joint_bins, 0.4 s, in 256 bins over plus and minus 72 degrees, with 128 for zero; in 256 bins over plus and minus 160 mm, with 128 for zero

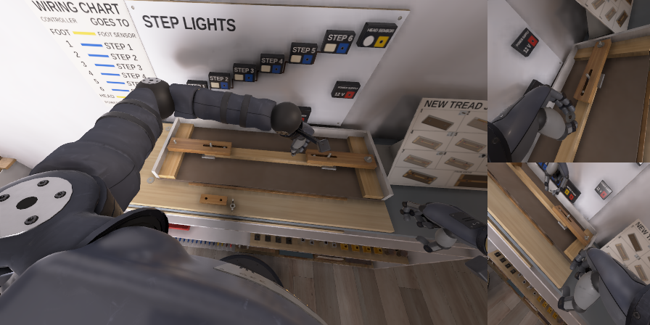R joints 62 90 -80 130 73 -40 9, 406 -302 992, 0 0 -100, 82 57 0, 22, tips 17 21 107, 17 72 108, 6 44 74, -10 40 66, -21 39 59. L joints 75 32 -88 109 44 -70 63, 531 34 987, -1 0 -100, -94 35 1, 17, tips 15 -30 124, 23 -61 125, 6 -63 126, -10 -42 56, -22 -42 51. Torso joints 770. Base. Head 26 56. Camera 114 31 1469, 50 25 -83, 44 -90 0

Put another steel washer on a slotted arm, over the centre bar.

128 128 128 128 128 128 128 57 128 128 128 128 128 128 128 128 128 128 128 128 128 128 128 131 102 127 98 131 131 125 5 127 128 128 128 128 128 128 129 127 128 128 128 128 128 128 128 128 128 128 128 128
